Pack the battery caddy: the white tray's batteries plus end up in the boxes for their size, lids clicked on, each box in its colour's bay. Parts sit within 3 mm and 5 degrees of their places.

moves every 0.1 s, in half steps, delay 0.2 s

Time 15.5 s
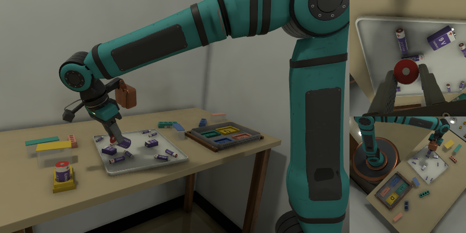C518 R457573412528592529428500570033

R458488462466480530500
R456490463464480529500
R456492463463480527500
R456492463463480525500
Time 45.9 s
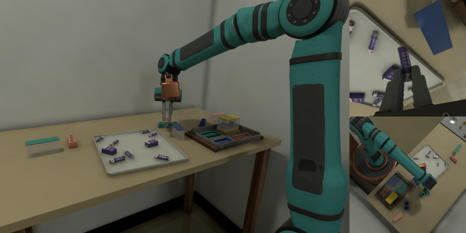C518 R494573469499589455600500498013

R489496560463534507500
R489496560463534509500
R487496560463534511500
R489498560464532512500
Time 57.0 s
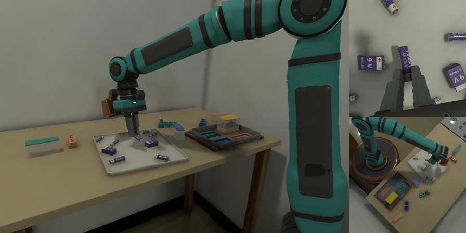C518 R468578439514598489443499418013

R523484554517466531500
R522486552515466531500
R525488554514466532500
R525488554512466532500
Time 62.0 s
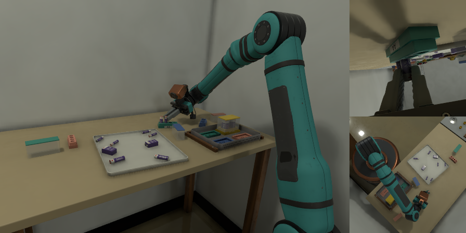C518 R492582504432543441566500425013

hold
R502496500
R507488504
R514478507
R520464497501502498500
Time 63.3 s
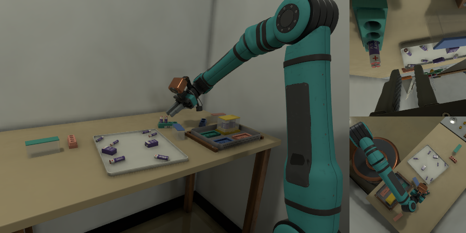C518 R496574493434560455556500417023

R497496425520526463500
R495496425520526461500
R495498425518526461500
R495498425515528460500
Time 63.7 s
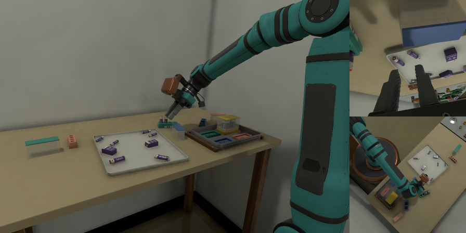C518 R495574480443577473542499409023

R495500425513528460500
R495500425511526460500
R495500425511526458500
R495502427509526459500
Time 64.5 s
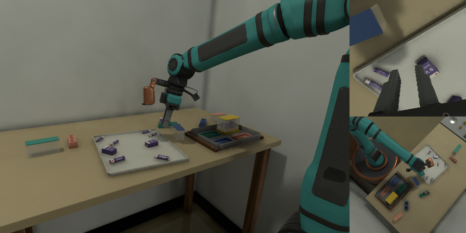C518 R493575456481598497513500401023

R495506425500526457500
R495508427498526457500
R495510427496528458500
R495512427494528458500
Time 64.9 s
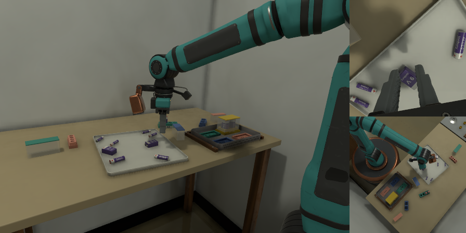C518 R492577444505600500498500400023

R495514427492526459500
R493518428491522463500
R494524431491518471500
R497526443494514481500
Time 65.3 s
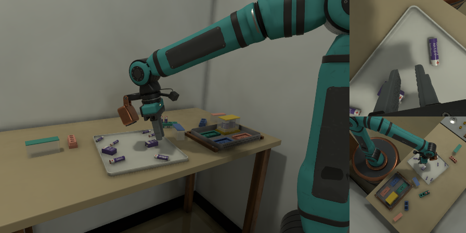C518 R491579431530595495481501402023

R499526461495508489500
R501518479
hold
hold
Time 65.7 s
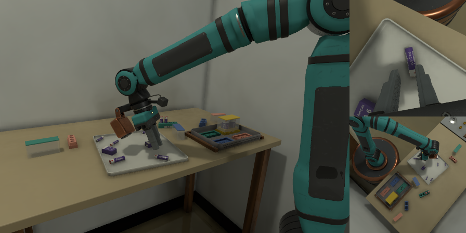C518 R490583423540591490474501403023

R501498498
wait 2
R502508500
R502518500
R502526500
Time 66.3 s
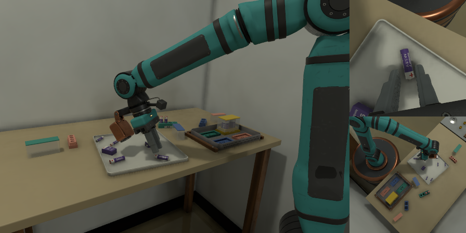C518 R490585422541591489474500404023

R501528498
R501524498
R502516500
R502508500
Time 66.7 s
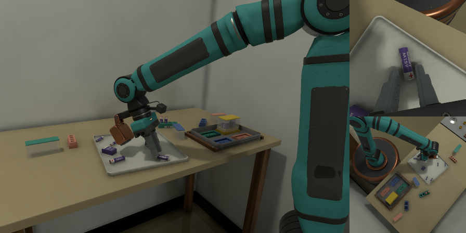C518 R490589421541591489474500404023

hold
hold
R502498500500498500483
hold
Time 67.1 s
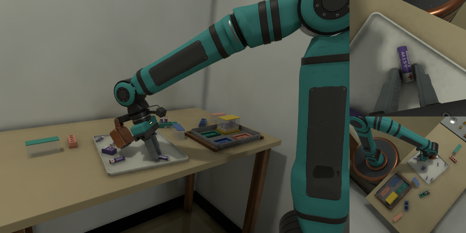C518 R490591422541591489474500404023

hold
hold
hold
hold
hold
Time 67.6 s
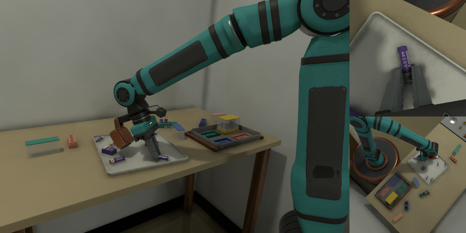C518 R490591422541591489474500403013

hold
hold
R504496499
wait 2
R502484500
R502470501500500502500
R504450516502496508500
R505438532503490514500
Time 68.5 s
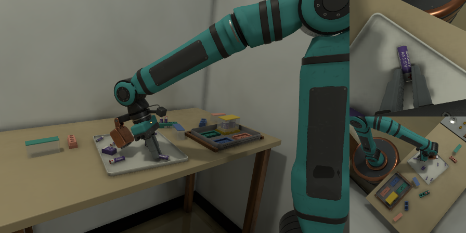C518 R490590422541591489474500403013

R507440548505482523500
R509448557507474531500
R508460562506470536500
R509466564505468538500
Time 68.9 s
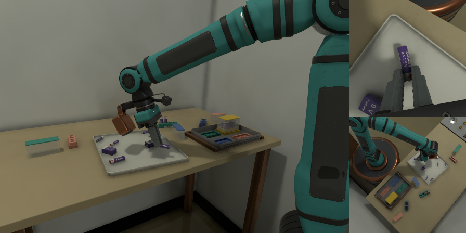C518 R490581427533594493481499402013

R509472566503468540500
R509474566503468540500
R510476568501470541500
R510480568499470541500
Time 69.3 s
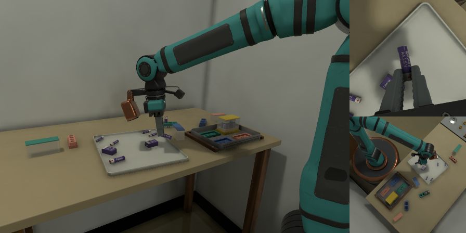C518 R491576438513599499498499400013

R510482568497470540500
R510482568495468540500
R510482568495468540500
R510484568493468539500
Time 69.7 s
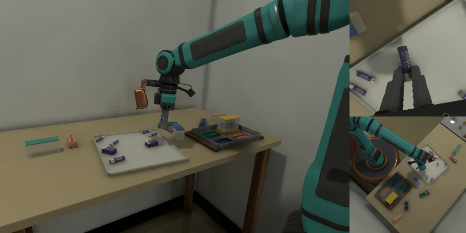C518 R493573449490600497516499401013

R510486568491470539500
R508488570488470538500
R508488570486470538500
R508488570484468537500
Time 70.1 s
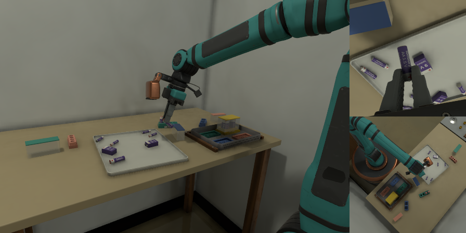C518 R494571460470595489534500406013

R508490568481468535500
R508490568481468535500
R508492568479468534500
R510492570477468534500
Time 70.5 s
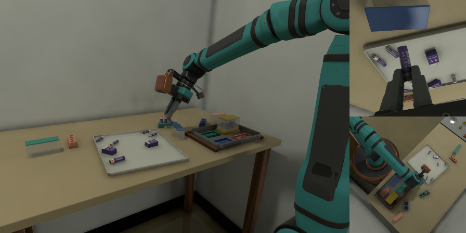C518 R495569473453584471552500415013

R510494570475470533500
R510496568474470531500
R508498568472468529500
R508500568471468527500
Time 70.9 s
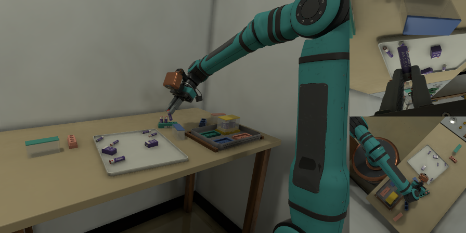C518 R496568483446571454565500424013

R508502572469468526500
R509504574471470525500
R508518570476476520500
R507530564482482512500
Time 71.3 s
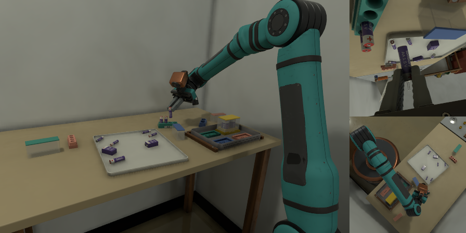C518 R497568495446554435577500436013

R504538542489490507500
R503536520
R501524506
hold
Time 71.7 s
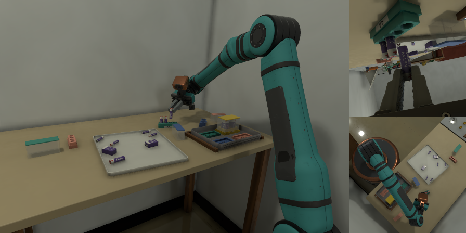C518 R498574505449542425583500444013

hold
hold
hold
hold
hold
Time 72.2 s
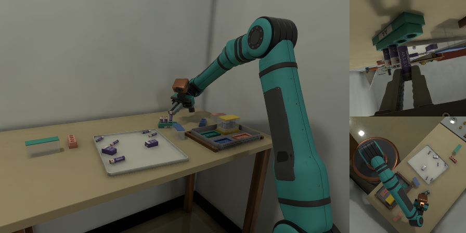C518 R498576505449542425583500444013

R500498498
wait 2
R500504498
R501510498
R501516498
R501520498
R500522500
R500522500
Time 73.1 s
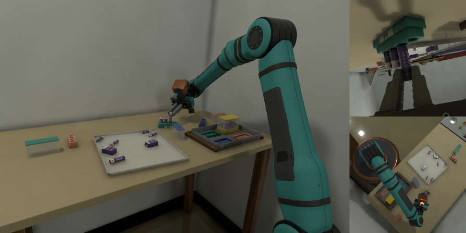C518 R498577505449542425583500444013

R501516498
R501512498
hold
hold
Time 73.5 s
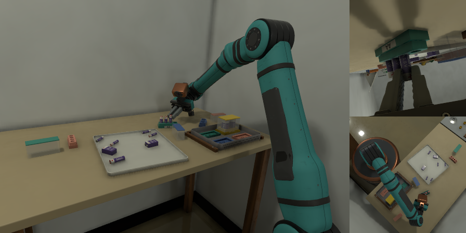C518 R498582505449542425583500444013

hold
hold
R500498498500500500510
R500498498500500500506
hold
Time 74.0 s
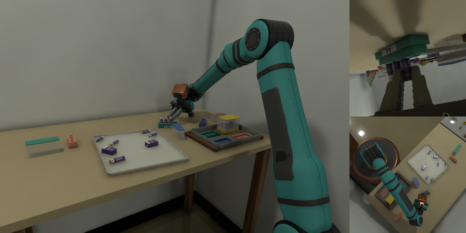C518 R498582505449542425583500444013

hold
R501494498
R501484498
R501472496
R495456487502500500500
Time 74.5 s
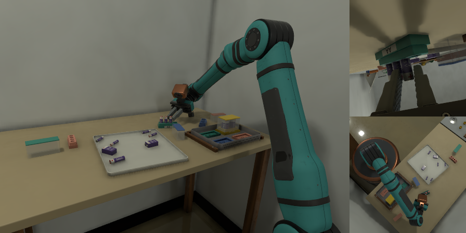C518 R498582505449542425583500444019

R487446470503500497500
R474452440514502491500
R464464416523504484500
R459478401532506478500
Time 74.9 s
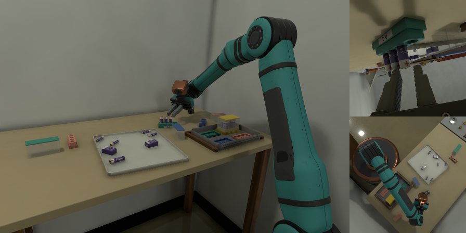C518 R497577503450543425583500444019

R457486401537508475504
R459492405539508473500
R460496407539508473500
R460498407538508471500
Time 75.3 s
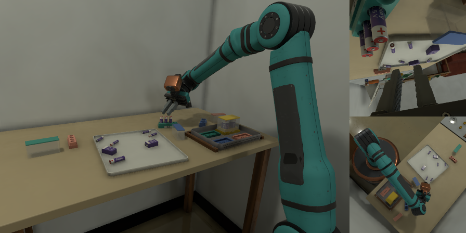C518 R491572489453559434581500442022

R460498407538508471500
R460498407540508470500
R460498407538508471500
R460500407538508471500
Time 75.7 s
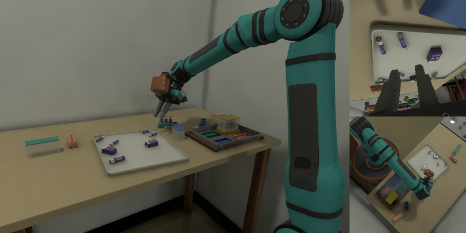C518 R484573474462579451579499438023

R460502407538508471500
R460502407538508469500
R460504407536508469500
R460504409536508469500
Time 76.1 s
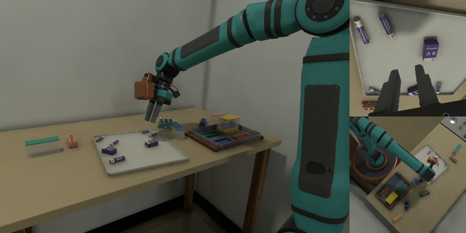C518 R477573458476593471576499435023

R460506407536506469500
R460508407536506469500
R460508407534508468500
R460510409534508468500
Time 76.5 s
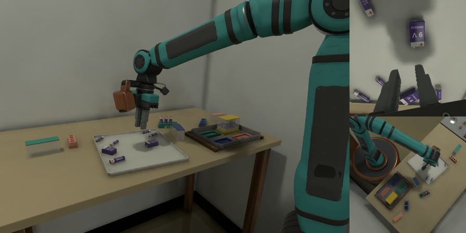C518 R470574443493599492573500431023

R462514408533508466500
R462516408533506466500
R462520408532506468500
R464524414525506474500
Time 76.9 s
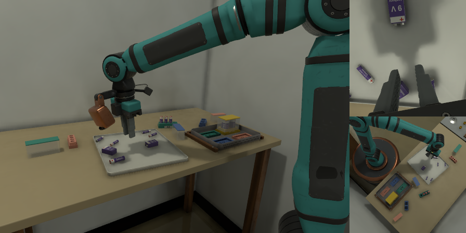C518 R464577428512599512570500428023

R468528425518506479500
R479528445511504487500
R488528464
R495518481
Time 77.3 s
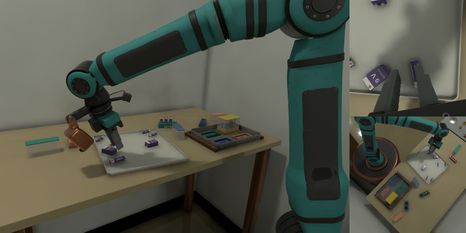C518 R457581414528592526567500426023

hold
hold
hold
hold
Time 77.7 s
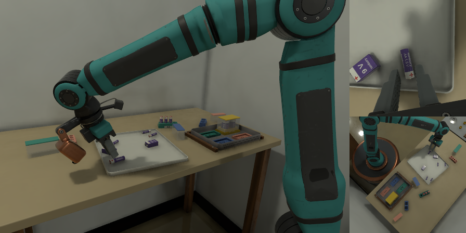C518 R455585410532591528567500425023

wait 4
R502506501
R502516501
R502526501
R502528500
R504522499
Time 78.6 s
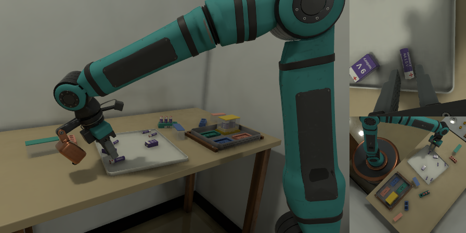C518 R455586410531591528567500425023

R502516500
hold
hold
hold
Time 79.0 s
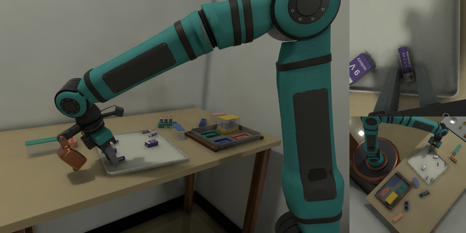C518 R456590410531591528567500425023

R504498499500500500483
hold
hold
hold
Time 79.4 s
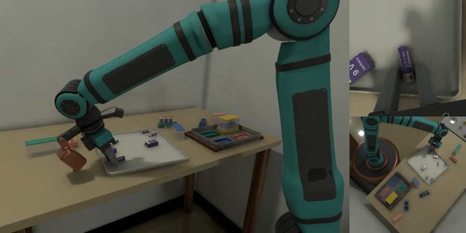C518 R456591410531591528567500425015

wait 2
R501484498
R502470501
R509450514497500503500
R518438535494498508500
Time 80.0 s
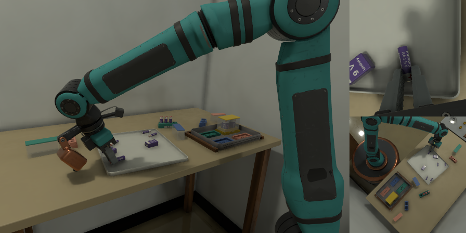C518 R456589410532591528567500425013

R532434558486498518500
R542438576479494525500
R547446588472494531500
R548454592469492534500
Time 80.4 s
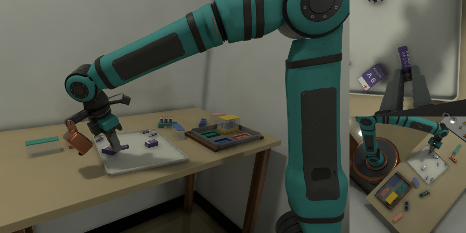C518 R459581416526594523567500426013

R548462593467492534500
R550466593467492536500
R551470595467492534500
R551470595467492534500
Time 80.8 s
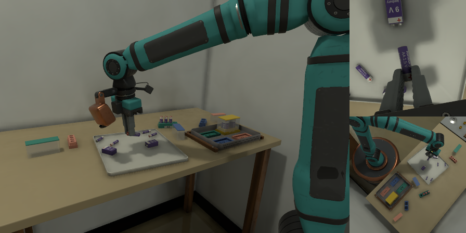C518 R466574431508600506571499429013

R551474597467492534500
R551476597465494535500
R551478597465494533500
R551480597465494533500
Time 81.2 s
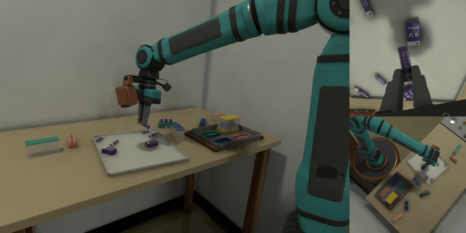C518 R474570447488598486574500433013

R552482599465492533500
R552484599464492531500
R552488599462492531500
R551490597462492531500
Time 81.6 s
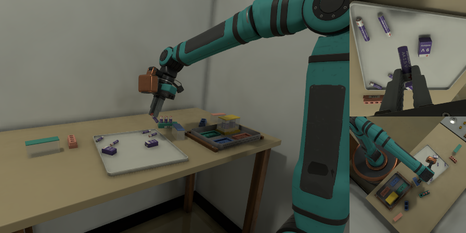C518 R482567463471589466577500436013

R551492597462492531500
R551494597462492529500
R551498597461492527500
R552502599461492527500
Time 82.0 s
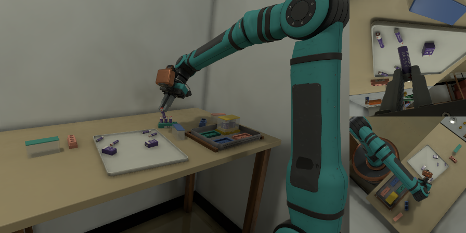C518 R490565479458574446579500439013

R552508601461492527500
R552518599465492525500
R544534582473494518500
R532548560484496510500
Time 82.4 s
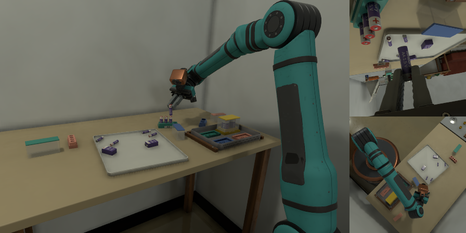C518 R498566496451553431582500442013

R518550533
R507542513
R503526503
R502512500500500500500
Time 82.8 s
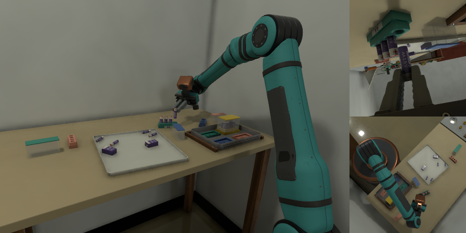C518 R503573506449543425583500444013

hold
hold
hold
hold
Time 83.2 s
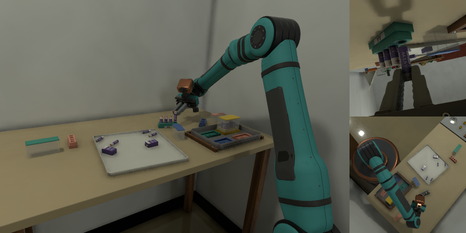C518 R504576506450543425583500444013

hold
R499498496
hold
hold
R500498498
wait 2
R500502498
R501508498500502500500
R502516500
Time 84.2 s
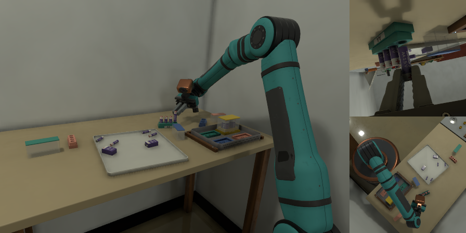C518 R503576506450543425583500444013

R502520500
R500522500
R500522498
R500518498
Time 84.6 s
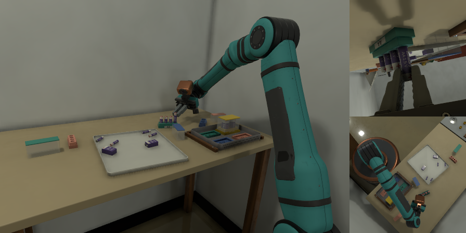C518 R504579506449543425583500444013

R501512498
hold
hold
hold
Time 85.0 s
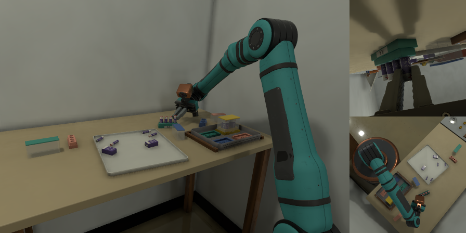C518 R503582506449543425583500444013

R500498498500500500510
R500498498500500500506
R500496498
R500486500
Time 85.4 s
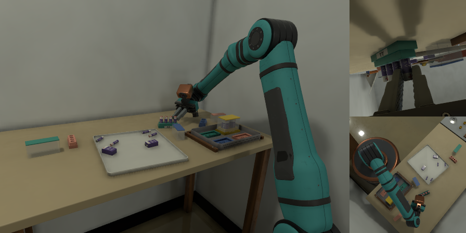C518 R504582506449543425583500444023

R500470498
R489448490
R474434477
R444436455
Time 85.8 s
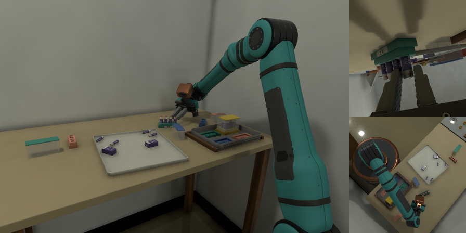C518 R503581506449543425583500444019

R419448435
R397464419
R389474411500500500526
R387482409505502497500
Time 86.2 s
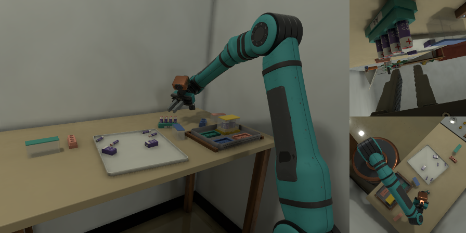C518 R494571499449543425583500444019

R387488409512506491500
R387492411523510484500
R389494411530512479500
R389496411535514475500
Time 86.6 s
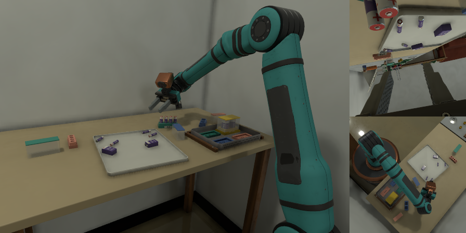C518 R478568486450546427582499443045

R389498413535514473500
R390498415537514473500
R390500415537514473500
R392500414534514471500
